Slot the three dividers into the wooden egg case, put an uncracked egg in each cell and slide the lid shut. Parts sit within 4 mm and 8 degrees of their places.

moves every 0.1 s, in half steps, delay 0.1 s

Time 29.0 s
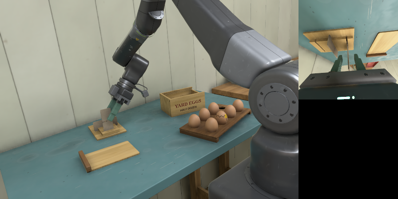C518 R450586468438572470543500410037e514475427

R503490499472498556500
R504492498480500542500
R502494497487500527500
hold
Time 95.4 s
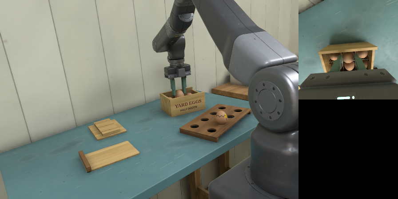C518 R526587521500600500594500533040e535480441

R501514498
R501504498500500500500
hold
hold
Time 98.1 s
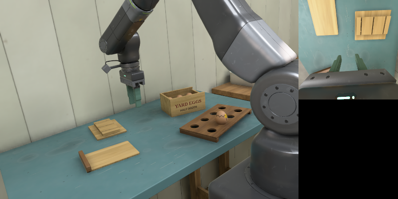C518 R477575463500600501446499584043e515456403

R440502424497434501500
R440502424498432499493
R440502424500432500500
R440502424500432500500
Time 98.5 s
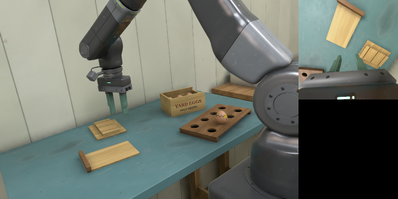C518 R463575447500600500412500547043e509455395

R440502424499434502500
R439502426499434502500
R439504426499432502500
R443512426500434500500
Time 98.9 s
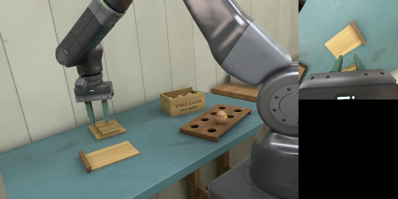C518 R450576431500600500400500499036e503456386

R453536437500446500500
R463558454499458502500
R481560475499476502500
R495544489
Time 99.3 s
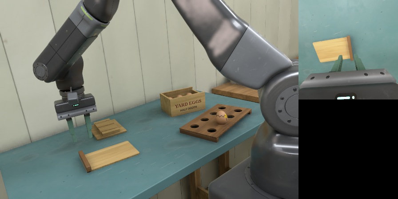C518 R439584418500600500409500458036e494461381

R503522499
hold
hold
R503498499
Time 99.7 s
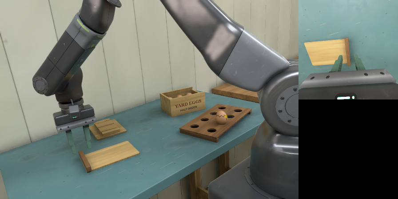C518 R438590417500600500411500455036e491464381

hold
hold
R504498501
hold
R504498501
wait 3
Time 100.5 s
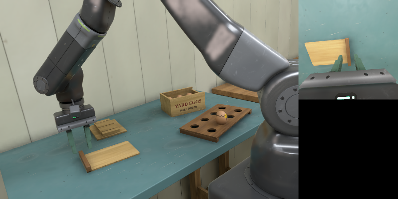C518 R438590417500600500411500455036e491464381

R502510501
R502524501
R502536501
R500540500
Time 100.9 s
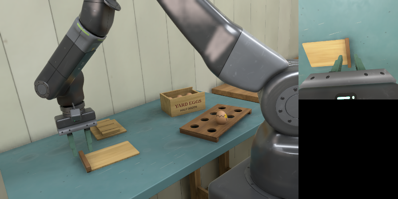C518 R438594417500600500411500455036e489466382

R503536499
R503526499
R503512499
R503504499
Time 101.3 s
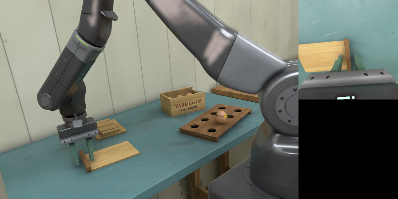C518 R438601417500600500411500455036e486470383

hold
R503498499500500500464
hold
hold
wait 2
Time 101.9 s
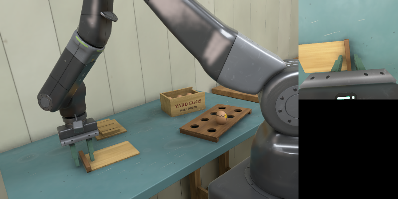C518 R438601417500600500411500455033e485470383

hold
hold
hold
R503480499
R503456499
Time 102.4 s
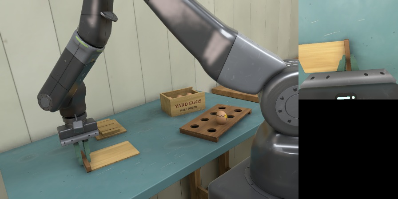C518 R438601417500600500411500455012e485470383

R504424501
R509404504500504500500
R527402518500514500500
R549418535500528500500
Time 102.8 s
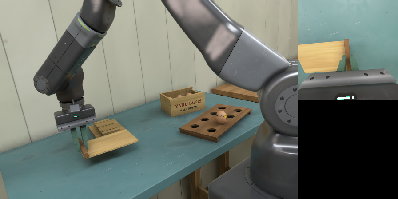C518 R438587418500600500410500456012e493462381

R572450555500544500500
R590478567500554500500
R598494572500558500500
R600496574501558498500
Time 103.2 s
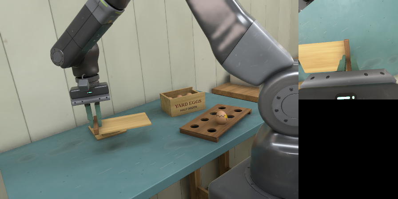C518 R452576428499600500401499485012e505454384

R600498574501560498500
R598498572501560498500
R598500572500558500500
R597498574500558500500
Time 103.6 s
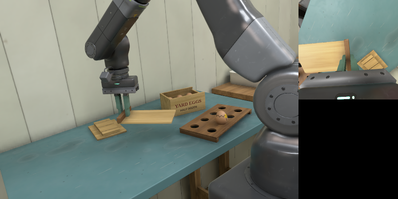C518 R474575444500600500404500529012e515451392

R598498572501560498500
R598498572501560498500
R598498572501558498500
R598498572500558500500
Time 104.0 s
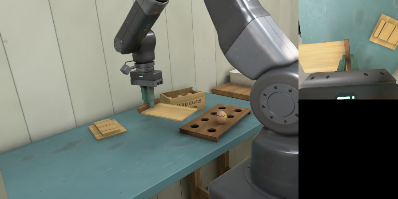C518 R495575460499600500426499567012e524451401

R597500571500558500500
R596500573501558498500
R597498571499560497500
R597498571500560500500
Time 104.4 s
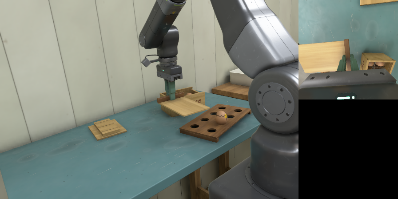C518 R516575475499600500462500592012e533453411

R597498571500558500500
R597498574501558498500
R597498571501560498500
R597498571501560498500
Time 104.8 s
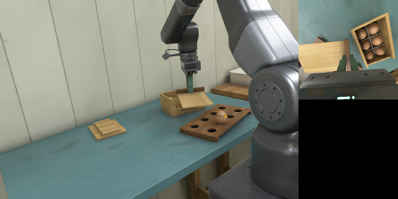C518 R537575491500600500506500600012e542457421

R597498571500558500500
R597498571500558500500
R595498570500558500500
R595498570501558498500
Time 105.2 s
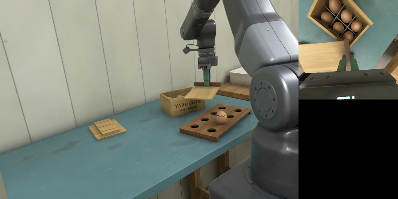C518 R558575507499600500548501588012e552464431

R595498570501560498500
R595498570500560500500
R593498569502556501500
R587498565503554499500
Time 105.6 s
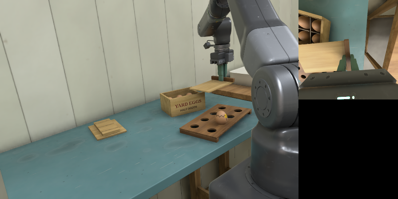C518 R579575523500600500581501558012e562475441

R565502550501544498500
R542506535500532500500
R512512515500520500500
R491514499
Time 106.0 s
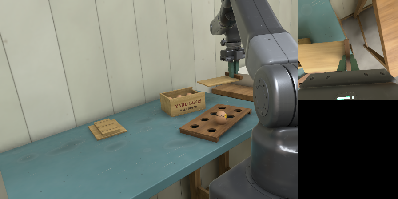C518 R594576534500600500596500528012e570487449

R486508493501502498500
hold
hold
R499498497
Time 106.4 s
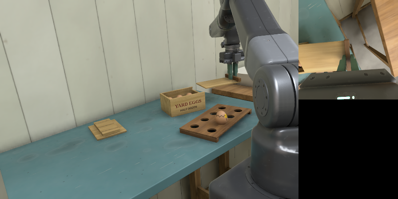C518 R592579534500600500597500524012e569488450

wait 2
R498498496
R496496495
R496496495
hold
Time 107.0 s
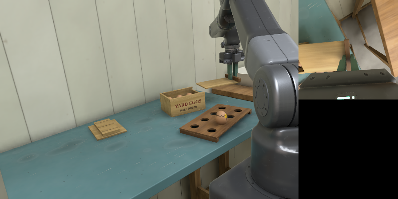C518 R592579534500600500597500524012e569487450

hold
R491508496
R483518493502500501500
R479518491
